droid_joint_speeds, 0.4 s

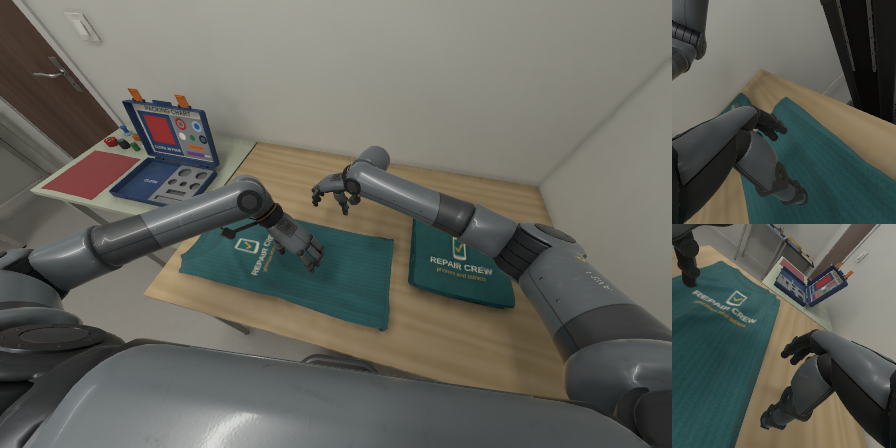R joints 56 29 -63 88 66 -52 -8, 579 81 923, 1 1 -100, 33 94 1, 84, tips 17 -4 124, 28 96 124, 6 97 124, -17 97 121. L joints 22 67 -39 127 96 -69 -61, 385 147 922, 1 -1 -100, 34 94 -1, 84, tips 17 4 124, 28 -97 125, 6 -97 125, -17 -97 121. Torso joints 724. Base. Head 7 54. Camera 123 9 1469, 58 7 -81, 12 -99 0

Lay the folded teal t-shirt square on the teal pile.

[0.00, 0.00, 0.00, 0.00, 0.00, 0.00, -0.01, 0.13, 0.000, 0.000, 0.000, 0.000, 0.000, 0.000, 0.000, 0.000, 0.000, 0.000, 0.000, 0.000, 0.01, -0.01, 0.00, 0.00, 0.00, 0.00, 0.01, 0.12, 0.000, 0.000, 0.000, 0.000, 0.000, 0.000, 0.000, 0.000, 0.000, 0.000, 0.000, 0.000, 0.000, 0.000, 0.000, 0.435, 0.00, 0.00]
